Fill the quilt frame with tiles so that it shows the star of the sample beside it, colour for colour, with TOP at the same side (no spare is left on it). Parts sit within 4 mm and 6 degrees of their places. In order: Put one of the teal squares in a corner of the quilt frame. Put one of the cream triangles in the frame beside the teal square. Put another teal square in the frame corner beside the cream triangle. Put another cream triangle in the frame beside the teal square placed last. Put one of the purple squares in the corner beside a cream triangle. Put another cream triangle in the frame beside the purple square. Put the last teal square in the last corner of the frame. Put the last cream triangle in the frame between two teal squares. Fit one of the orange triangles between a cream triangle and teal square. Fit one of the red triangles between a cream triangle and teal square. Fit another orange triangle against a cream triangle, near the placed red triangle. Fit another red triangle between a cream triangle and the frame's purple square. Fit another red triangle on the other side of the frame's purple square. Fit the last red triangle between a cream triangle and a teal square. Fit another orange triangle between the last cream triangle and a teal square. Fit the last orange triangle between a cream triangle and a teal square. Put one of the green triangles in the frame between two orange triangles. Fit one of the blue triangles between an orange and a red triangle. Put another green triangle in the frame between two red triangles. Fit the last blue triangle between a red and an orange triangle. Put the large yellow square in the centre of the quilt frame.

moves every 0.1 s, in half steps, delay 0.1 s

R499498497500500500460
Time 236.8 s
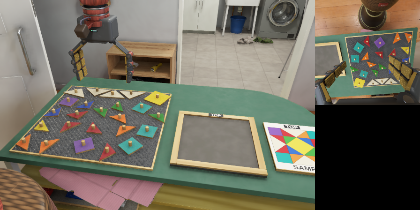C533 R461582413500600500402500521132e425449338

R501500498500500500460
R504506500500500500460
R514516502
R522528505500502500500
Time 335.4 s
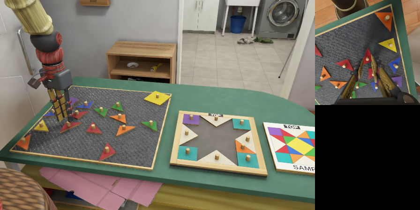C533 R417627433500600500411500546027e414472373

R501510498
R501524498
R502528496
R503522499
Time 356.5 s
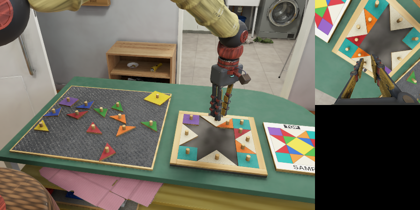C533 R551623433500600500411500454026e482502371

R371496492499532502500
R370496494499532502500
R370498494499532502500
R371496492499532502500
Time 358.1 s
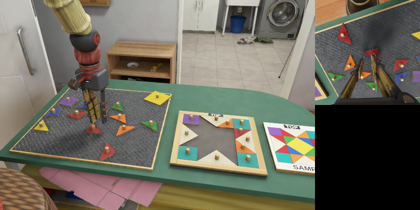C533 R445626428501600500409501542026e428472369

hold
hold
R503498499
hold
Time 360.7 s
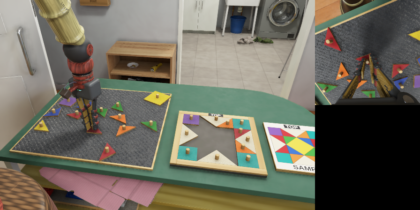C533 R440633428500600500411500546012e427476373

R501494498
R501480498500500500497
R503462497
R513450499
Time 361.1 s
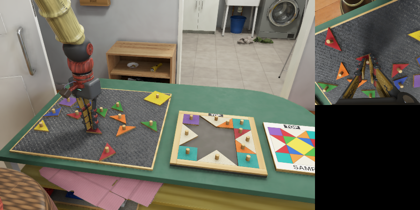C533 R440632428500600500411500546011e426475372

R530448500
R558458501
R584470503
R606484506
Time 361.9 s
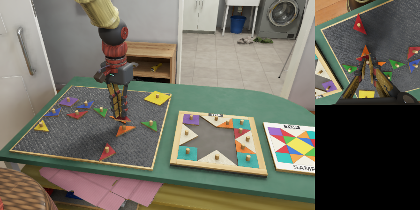C533 R470621430499600500411499546011e440473368

R619498506
R621498508
R619498507
R619498507
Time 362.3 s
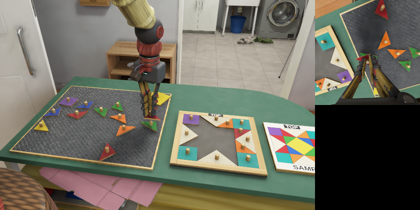C533 R496621432499600500411499546011e453479369

R619500506
R619506507
R615510506
R606512506
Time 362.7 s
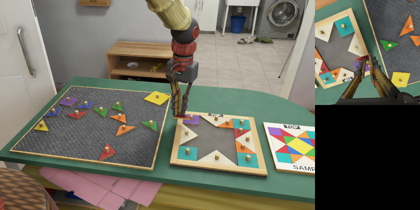C533 R521621434499600500411499546011e467488371

R592510504
R562506503
R530502502
R508498501
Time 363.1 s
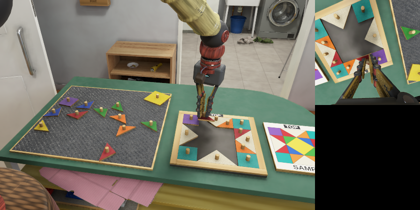C533 R541625435499600500411499546011e478499373

hold
hold
hold
hold
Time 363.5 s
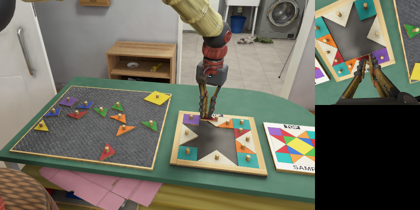C533 R543625435500600500411500546011e478500373

R494496498
hold
hold
hold
R496510498500498500500
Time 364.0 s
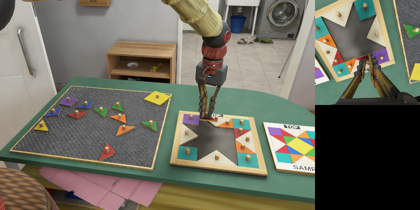C533 R542625435500600500411500546011e478500373

R496522498500496500500
R494528498
R498520499
R498512499
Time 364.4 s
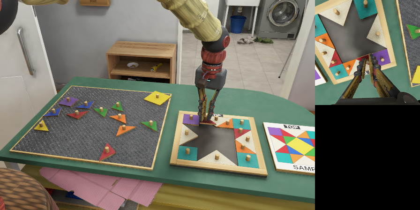C533 R542629435500600500410500544011e479502374

R497506501
R496502505
R495500507
hold
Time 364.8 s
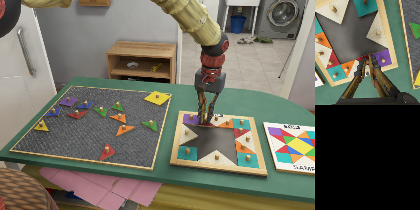C533 R542632436500600500410500544011e479504375

R498498499
hold
hold
R498496499500500500515
hold
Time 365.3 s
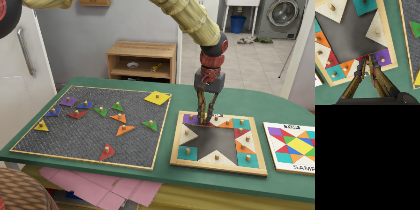C533 R542632436500600500410500544011e479505375

Re506504507
hold
hold
hold
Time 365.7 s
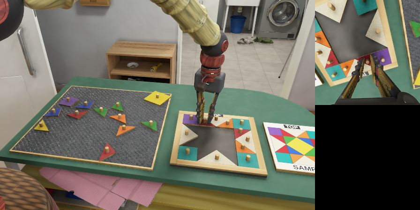C533 R542632437500600500410500544024e479504375

R497494497
R497482497
R494470498
R487460494
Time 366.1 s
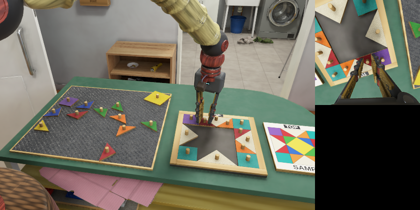C533 R542631436500600500410500544026e479504375

R472458488500504500500
R446464475500510500500
R420474463500516500500
R398484454500518500500
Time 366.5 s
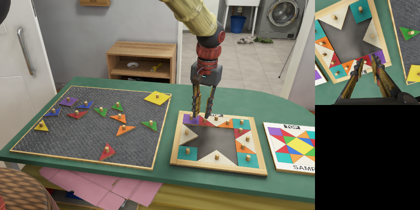C533 R536624434500600500412500547026e475495372

R389490450500520500500
R385496448500520500500
R385498448499520502500
R387498449499522502500
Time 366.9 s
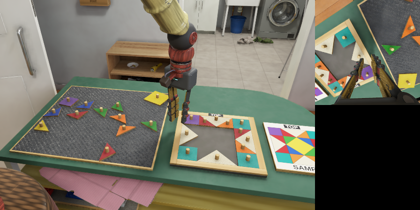C533 R514623424501600501419500559026e462481366

R387496449499522502500
R386496447499520502500
R384498446499520502500
R383506448499520502500
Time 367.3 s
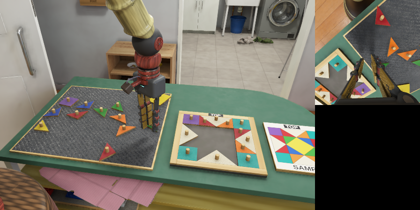C533 R490623413501600501430500571026e450472360

R387510449499520502500
R396514453498520504500
R410512457499518502500
R439510470499512502500
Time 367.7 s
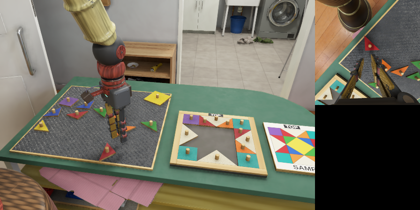C533 R467625403501600500441500581026e439467356

R466506483
hold
R498498499
hold
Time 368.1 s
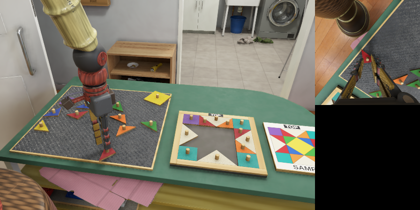C533 R458627399501600500445500584026e435466355

hold
R499496497500502500500
R501500498
R501512498
